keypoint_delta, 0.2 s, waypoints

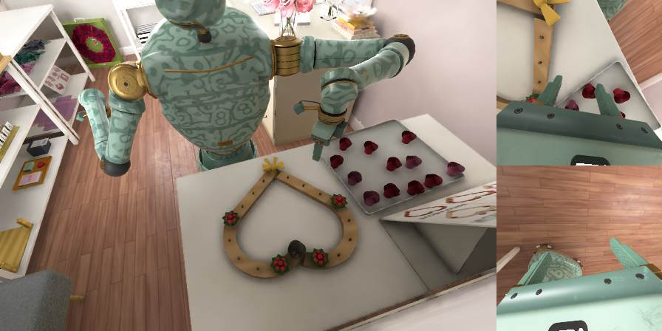R -657 700 808, -9 98 16, -50 -18 85, 110. L 189 522 484, 0 100 1, 57 -1 82, 63. Base. Camera 1398, -5 77 64, 100 6 0

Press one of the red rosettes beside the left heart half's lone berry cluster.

R500500500 L539509503487500511518502494 B500500500
